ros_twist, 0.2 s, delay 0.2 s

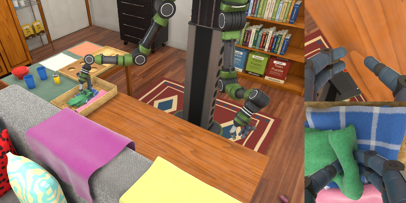R 533 -588 44, 0 0 -100, -100 0 0, 9, tips 0 -22 144, 12 4 146, -12 4 147. L 432 476 118, 0 0 -100, 85 -53 0, 26, tips 0 22 145, 12 -21 146, -12 -21 147. Base. Camera 1444 673 1065, -64 -48 -61, -59 81 -2

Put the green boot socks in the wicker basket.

right_twist: {linear: {x: 0.000, y: 0.000, z: 0.000}, angular: {x: 0.00, y: 0.00, z: 0.00}}
right_gripper: {position: 0.029}
right_thumb: {thumb_x: 0.000, thumb_y: 0.000, thumb_z: 0.000}
right_index: {index_x: 0.000, index_y: 0.024, index_z: 0.000}
right_middle: {middle_x: 0.000, middle_y: 0.019, middle_z: 0.000}
left_twist: {linear: {x: 0.000, y: 0.000, z: 0.000}, angular: {x: 0.00, y: 0.00, z: 0.00}}
left_gripper: {position: 0.026}
left_thumb: {thumb_x: 0.000, thumb_y: 0.000, thumb_z: 0.000}
left_index: {index_x: 0.000, index_y: 0.000, index_z: 0.000}
left_middle: {middle_x: 0.000, middle_y: 0.000, middle_z: 0.000}
cmd_vel: {linear: {x: 0.000, y: 0.000}, angular: {z: 0.00}}
